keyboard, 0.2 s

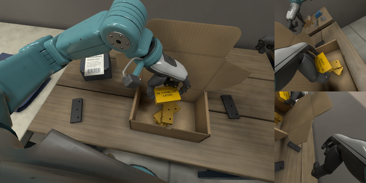R 362 265 271, 13 91 40, -66 -22 72, 34, tips 15 13 109, 15 81 111, 7 44 74. L 81 331 203, -2 99 -10, -99 -3 -16, 42, tips 16 -10 121, 15 -89 121, 6 -45 62. Base. Head 23 57. Camera 487, 0 84 54, 100 0 0

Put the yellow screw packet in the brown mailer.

L> d15 f40 k2 q5 l1 x15
